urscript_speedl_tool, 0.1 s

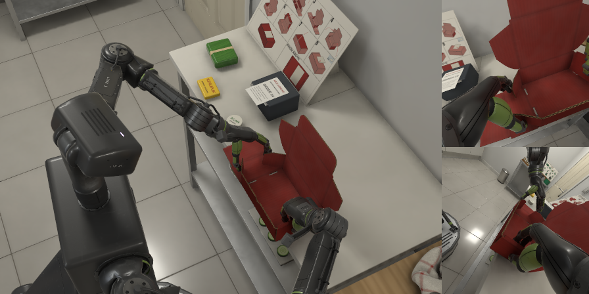R 162 1353 754, -4 100 8, -44 -9 89, 7, tips 15 35 123, 23 58 124, 3 58 124, -10 44 56, -22 42 51. L 60 1351 966, 24 91 -35, -89 6 -45, 79, tips 15 -7 125, 20 -104 120, 4 -98 125, -13 -112 119, -28 -109 99. Base. Camera 2244, -2 80 60, 100 2 0

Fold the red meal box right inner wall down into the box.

speedl(in_tool([0.000, 0.000, 0.000, 0.00, 0.00, 0.00]), a=5) # right
rq_move(255) # right
set_thumb([0.000, 0.000, 0.000]) # right
set_index([0.000, 0.000, 0.000]) # right
set_middle([0.000, 0.000, 0.000]) # right
set_ring([0.000, 0.000, 0.000]) # right
set_little([0.000, 0.000, 0.000]) # right
speedl(in_tool([-0.002, -0.022, 0.004, 0.00, 0.00, 0.00]), a=5) # left
rq_move(111) # left
set_thumb([0.002, -0.018, -0.008]) # left
set_index([0.000, 0.000, 0.000]) # left
set_middle([0.000, 0.000, 0.000]) # left
set_ring([0.000, 0.000, 0.000]) # left
set_little([0.000, 0.000, 0.000]) # left
set_base([0.000, 0.000, 0.00])
